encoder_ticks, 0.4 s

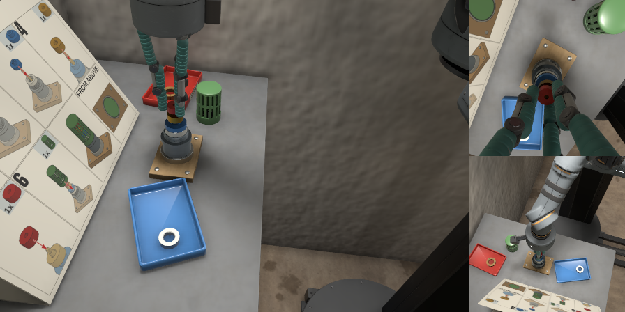R joints -10 34 40 105 -10 39 167, 559 -119 132, 0 0 -100, -34 -94 0, 23. Torso joints 848. Base. Camera 438 353 485, 2 -71 -70, -99 -9 7
1931,2429,2508,3247,1935,2495,3944,23,848,0,0,2048

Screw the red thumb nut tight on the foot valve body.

1929,2431,2507,3252,1937,2492,3945,33,848,0,0,2048
